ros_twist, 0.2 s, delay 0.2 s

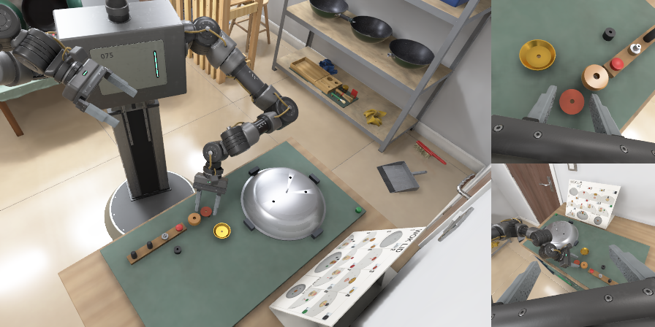R 400 -66 1321, 46 69 -56, 85 -53 4, 110. L 499 122 884, 51 -35 -78, -56 -83 0, 53. Base. Camera 1082 -99 1904, -55 33 -77, 40 91 10

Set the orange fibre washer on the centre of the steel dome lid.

right_twist: {linear: {x: 0.000, y: 0.000, z: 0.000}, angular: {x: 0.00, y: 0.00, z: 0.00}}
right_gripper: {position: 0.110}
left_twist: {linear: {x: -0.002, y: 0.000, z: -0.001}, angular: {x: 0.00, y: 0.00, z: 0.00}}
left_gripper: {position: 0.053}
cmd_vel: {linear: {x: 0.000, y: 0.000}, angular: {z: 0.00}}
